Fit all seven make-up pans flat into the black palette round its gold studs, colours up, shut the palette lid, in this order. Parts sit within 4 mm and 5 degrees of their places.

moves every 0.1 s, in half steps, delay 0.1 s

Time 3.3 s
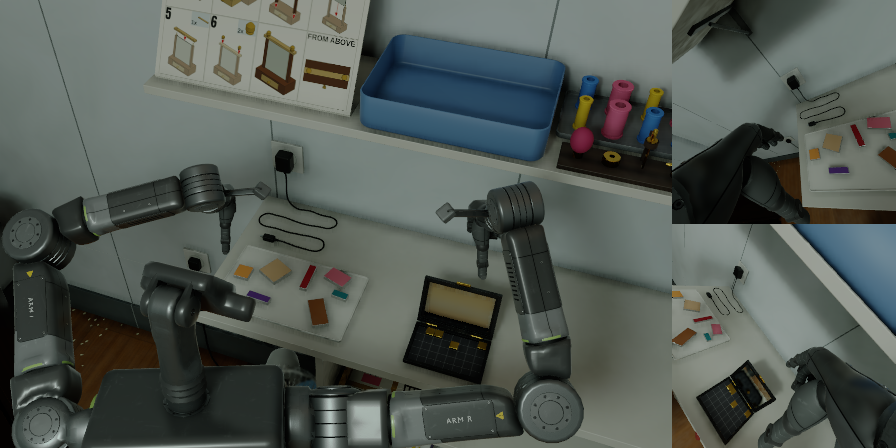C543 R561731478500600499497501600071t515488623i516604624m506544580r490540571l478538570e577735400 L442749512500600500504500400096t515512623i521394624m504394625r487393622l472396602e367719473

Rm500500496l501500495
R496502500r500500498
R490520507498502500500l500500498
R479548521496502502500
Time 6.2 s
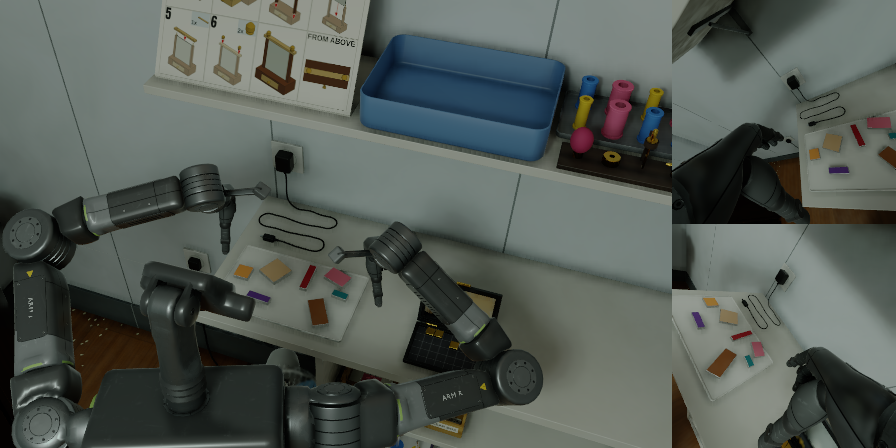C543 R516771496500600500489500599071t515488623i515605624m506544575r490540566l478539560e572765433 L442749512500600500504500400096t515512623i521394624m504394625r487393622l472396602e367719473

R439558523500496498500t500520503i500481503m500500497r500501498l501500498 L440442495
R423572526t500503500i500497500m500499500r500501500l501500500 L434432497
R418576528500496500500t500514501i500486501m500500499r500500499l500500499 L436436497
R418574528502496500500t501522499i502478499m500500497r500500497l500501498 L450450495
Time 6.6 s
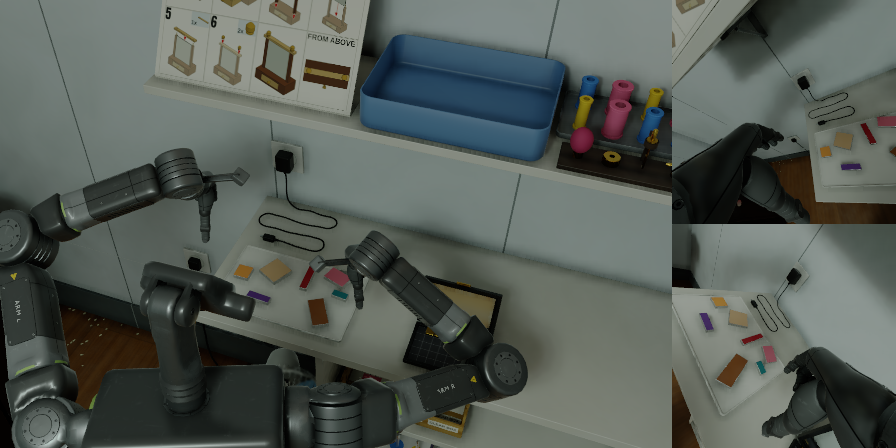C543 R506781500500600499487501599048t515504626i515589627m506544573r490540565l479539559e567772440 L432739512500600500504500400096t515512623i521394624m504394625r487393622l472396602e360717469

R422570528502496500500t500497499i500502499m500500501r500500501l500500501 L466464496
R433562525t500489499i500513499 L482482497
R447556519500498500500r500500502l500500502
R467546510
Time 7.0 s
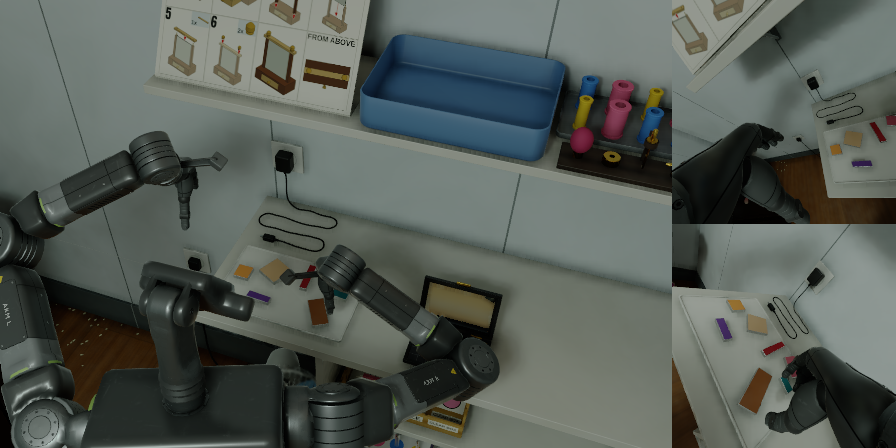C543 R491795505500600500484500599044t515507625i515587626m506543574r490540565l479539559e557782449 L425731512500600500504500400096t515512623i521394624m504394625r487393622l472396602e356715467

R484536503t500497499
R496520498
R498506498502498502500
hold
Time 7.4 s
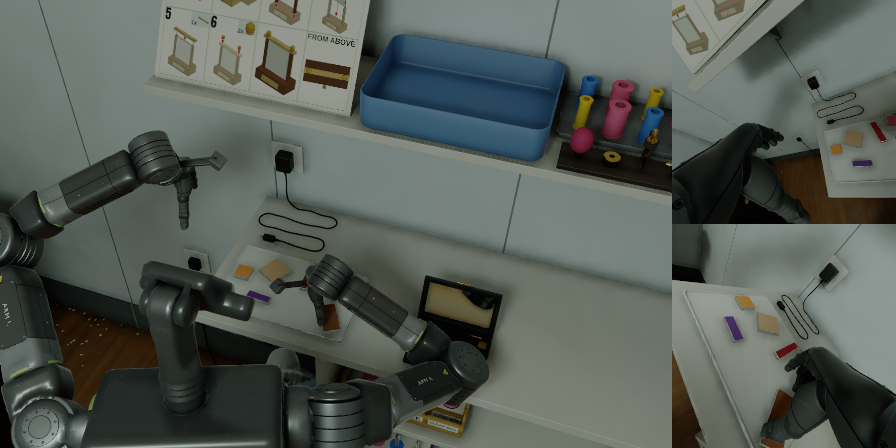C543 R487803507500600500484501599056t515499624i515595626m506543574r490540566l478539560e555786449 L425732512500600500504500400096t515512623i521394624m504394625r487393622l472396602e356715467

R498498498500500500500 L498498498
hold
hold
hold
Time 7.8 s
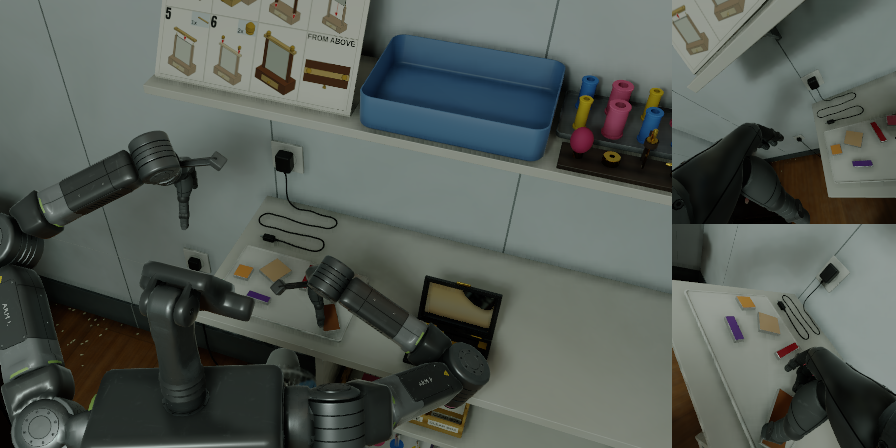C543 R487803507500600500483500599056t515498624i515595626m506543574r490540566l478539560e555787449 L425731512500600500504500400096t515512623i521394624m504394625r487393622l472396602e356715467

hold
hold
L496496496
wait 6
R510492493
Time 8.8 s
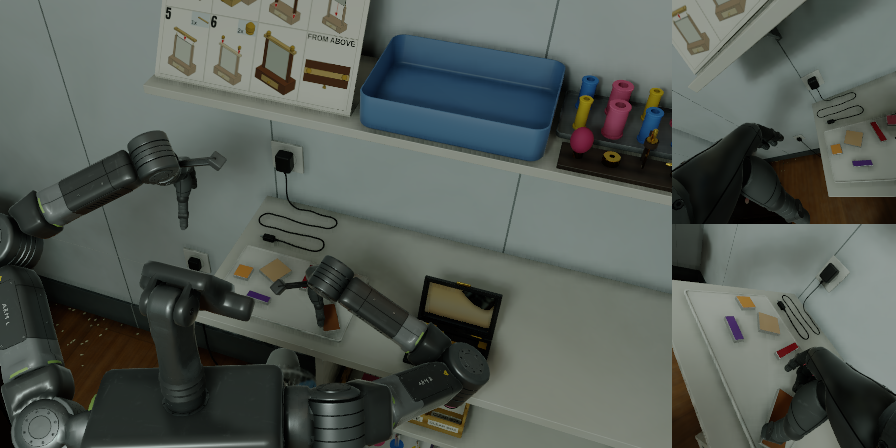C543 R487803507500600500483500599056t515498624i515595626m506543574r490540566l478539560e555787449 L425731511500600500504500400096t515512623i521394624m504394625r487393622l472396602e355714466

R523488485
R533486480
R533490478
R525498483
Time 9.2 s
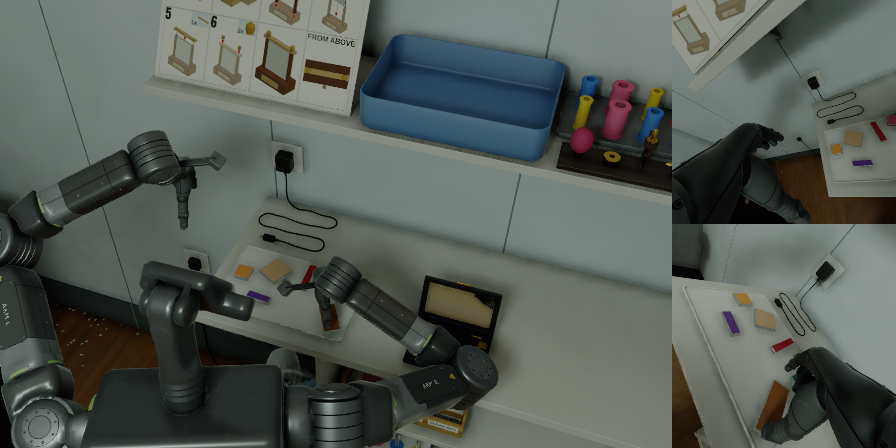C543 R491802505500600500483500599056t515498624i515595626m506543574r490540566l478539560e558785446 L425731511500600500504500400096t515512623i521394624m504394625r487393622l472396602e355714466

R515510489
L498498498
R500504498
hold
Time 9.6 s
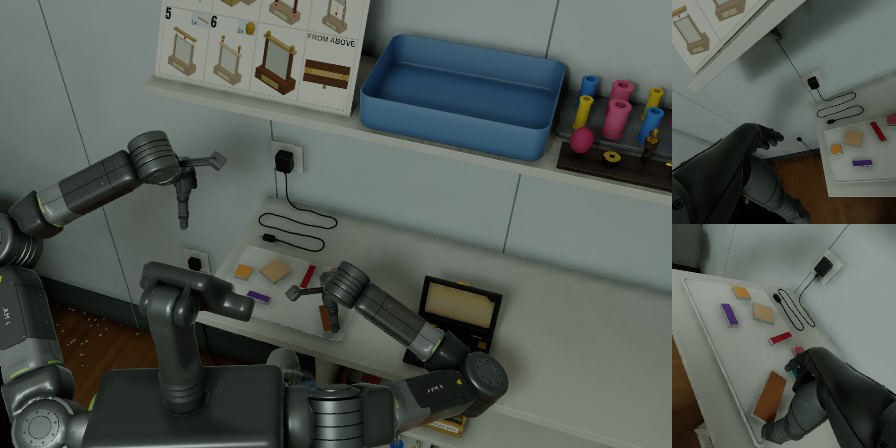C543 R494803503500600500483500599056t515498624i515595626m506543574r490540566l478539560e562783441 L425731511500600500504500400096t515512623i521394624m504394625r487393622l472396602e355714466

R498498498
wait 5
R498506498
R496516498
R498522498
R498520498
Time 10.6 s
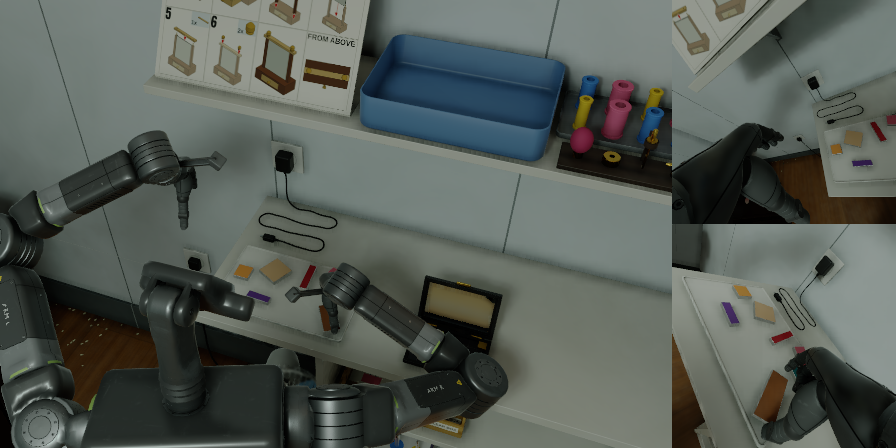C543 R494805503500600500483500599056t515498624i515595626m506543574r490540566l478539560e562784441 L425731511500600500504500400096t515512623i521394624m504394625r487393622l472396602e355714466

R498514498
R498510498
hold
hold
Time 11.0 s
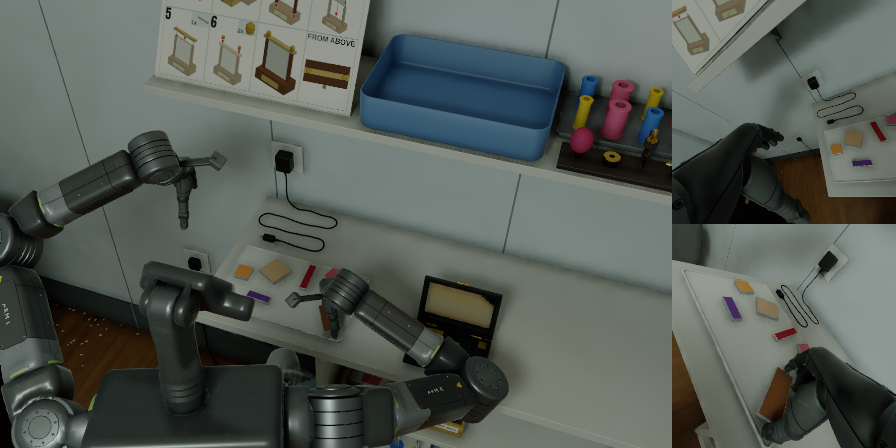C543 R494808503500600500483500599056t515498624i515595626m506543574r490540566l478539560e562785440 L425731511500600500504500400096t515512623i521394624m504394625r487393622l472396602e355714466

Rt500504500i500499499
Rt500506500i500497499
Ri500496500
Rt500507500i500493500
Rt500507500i500493500
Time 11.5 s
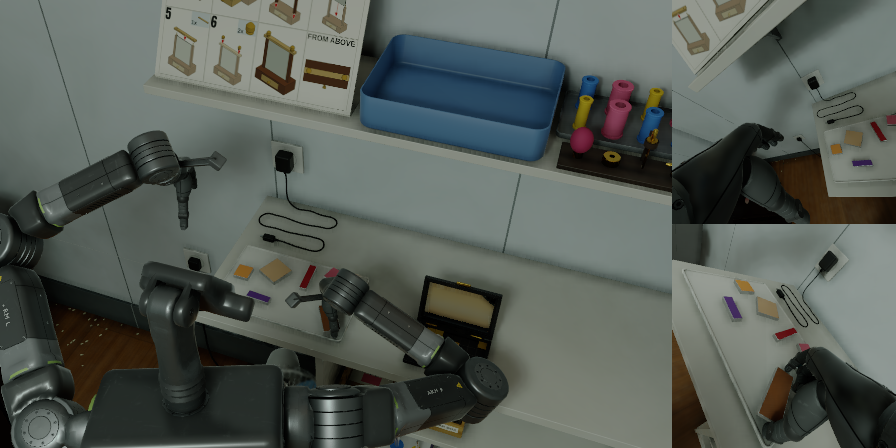C543 R494808503500600500483500599053t515500624i515594625m506543574r490540566l478539560e562785440 L425731511500600500504500400096t515512623i521394624m504394625r487393622l472396602e355714466

Rt500507500
Rt500504501i500497501
Rt500508501i500493501m500500499r500500499l501500499
Rt501512501i501489501m500500497r500500497l501500497
hold
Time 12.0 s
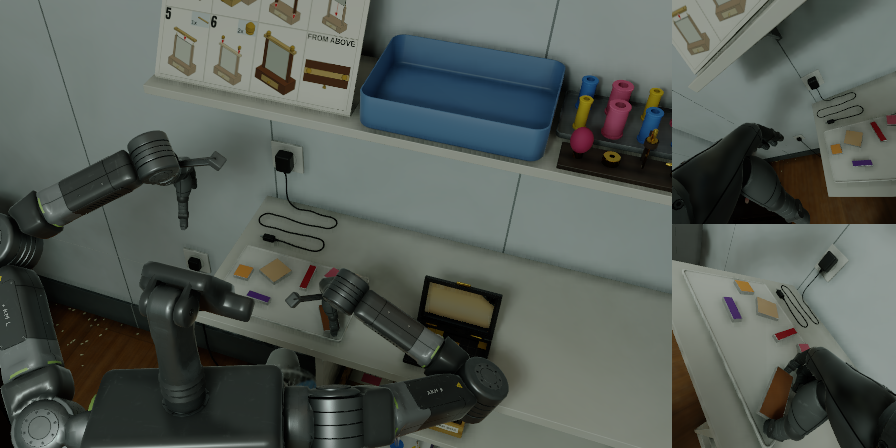C543 R494808503500600500483500599049t515503624i515590625m506543574r490540565l479539559e562785440 L425731511500600500504500400096t515512623i521394624m504394625r487393622l472396602e355714466

Rm500500497r500500497
Rm500500497r500500497l500500498
hold
Rt500511500i500490500m500500497r500500497l500500498
Rm501500497r500500497l501501498
hold
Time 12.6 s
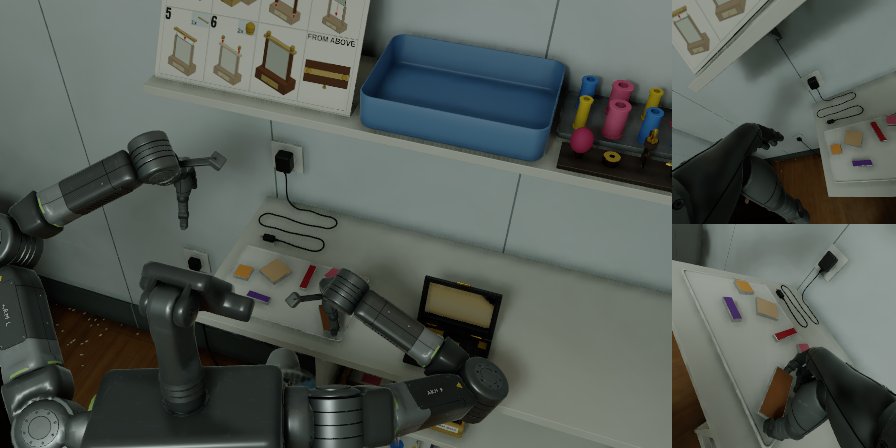C543 R494808503500600500483500599048t515504624i515590625m506543569r490540561l479540555e562785440 L425731511500600500504500400096t515512623i521394624m504394625r487393622l472396602e355714467

R498494498502498500500m500500497r500501497l500501498
R500480498502496500500
R508466494502490500500t501511500m500500497l500500498
R525458485502480500500
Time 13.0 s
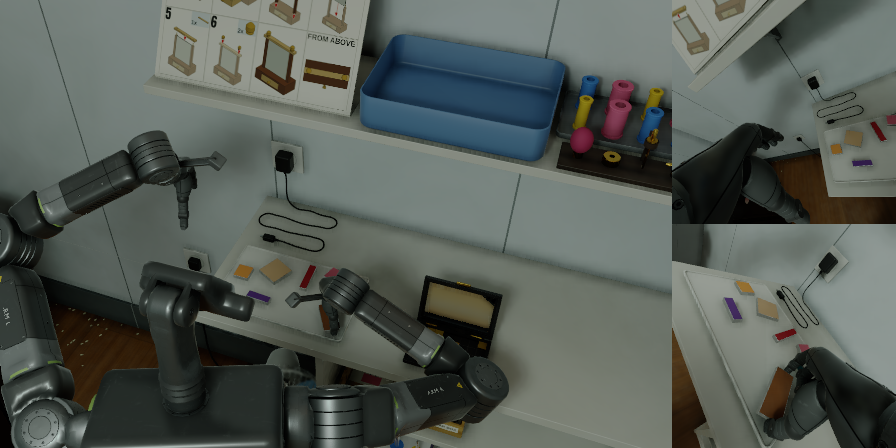C543 R494807503500600500482500598048t515504624i515590625m506543565r490541557l479541553e562785440 L425731511500600500504500400096t515512623i521394624m504394625r487393622l472396602e355714467

R543460476502470500500m500501498r499501499l500501499
R560468469502464500500
R566478465502460500500
R570484464502460502500m500501500r500502499
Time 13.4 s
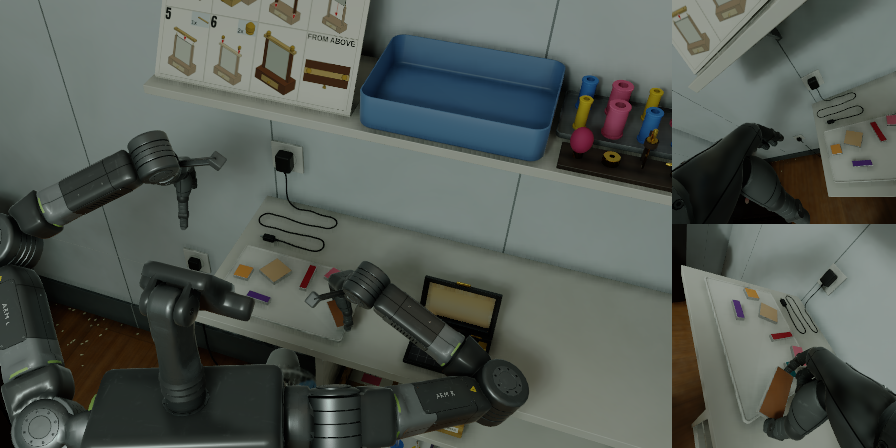C543 R501800499500600501466499594048t515504624i515590625m506544563r490542556l478541551e570775430 L425731511500600500504500400096t515512623i521394624m504394625r487393622l472396602e355714466

R568490464502460502500
R568492464502460502500
R568494464502460500500e504360424
R572496466502462500500e493392440
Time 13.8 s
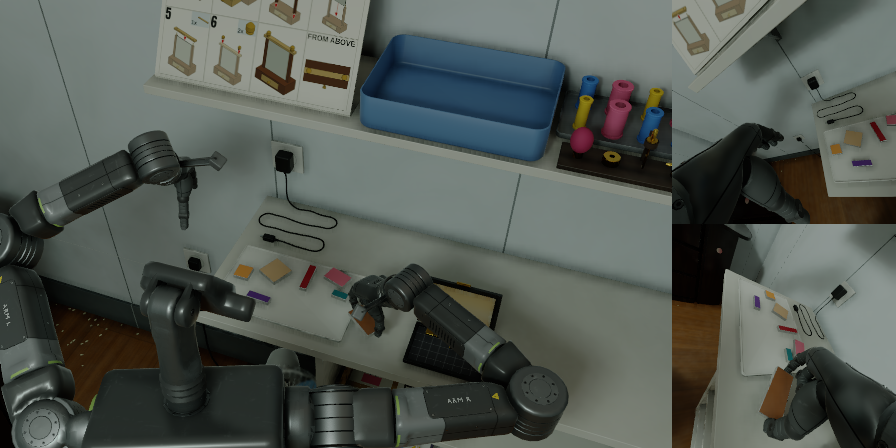C543 R515799492498600502442497581048t515504624i515590625m506545563r490543556l478542551e578751411 L425731511500600500504500400096t515512623i521394624m504394625r487393622l472396602e355714466

R572498466502462502500e490436453
R572500464502460502500
R570500464502458502500
R568502464502458500500
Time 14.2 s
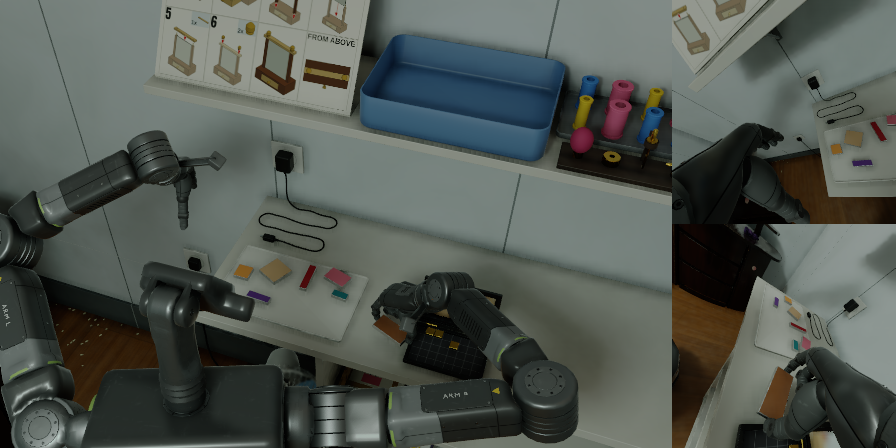C543 R529798486497600503424496564048t515504624i515590625m506545563r490543556l478542551e577735401 L425731511500600500504500400096t515512623i521394624m504394625r487393622l472396602e355715467

R564508465502460500500
R558514467502464500500
R543520476502472500500
R527522485500480500500
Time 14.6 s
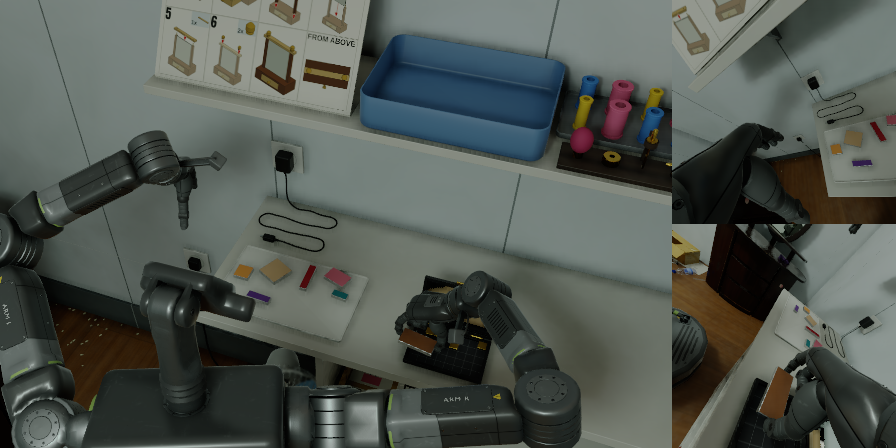C543 R542800480495600504410494543048t515504624i515590625m506545563r490543556l478542551e576735397 L425731511500600500504500400096t515512623i521394624m504394625r487393622l472396602e355715466

R510518493
hold
Rt499510500
hold
